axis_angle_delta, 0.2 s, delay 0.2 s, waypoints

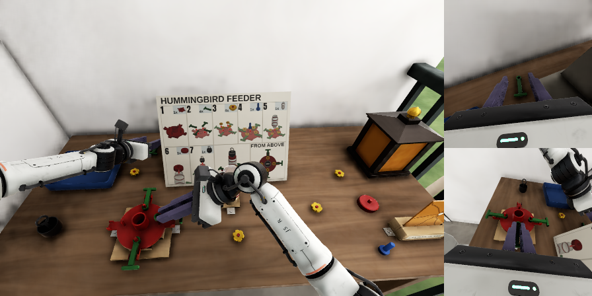R 419 127 851, 2 82 -57, 100 -3 0, 11. L 751 224 815, 82 -24 -52, -28 -96 0, 57. Base. Head -4 44. Camera 152 -6 1339, 72 -5 -69, -7 -100 0

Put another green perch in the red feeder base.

right position: -0.1 0.3 -1.4; gripper: 0.0
left position: -0.1 0.0 0.0; rotation: 0.15 0.22 -0.97 0.7
base: 0.0 0.0 0.0
head: 0.1 0.0
